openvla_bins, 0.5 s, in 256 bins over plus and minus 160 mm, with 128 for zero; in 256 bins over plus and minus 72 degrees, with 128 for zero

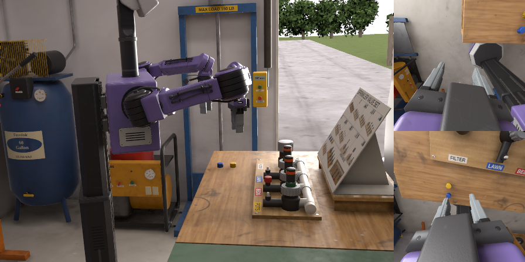R 157 -12 1687, 4 97 23, 19 22 -96, 48. L 42 -99 1989, 4 97 23, -32 23 -92, 69. Base. Camera 553, -4 -97 -23

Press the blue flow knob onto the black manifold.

94 193 173 128 128 128 129 128 128 128 128 128 128 187 128 128 128
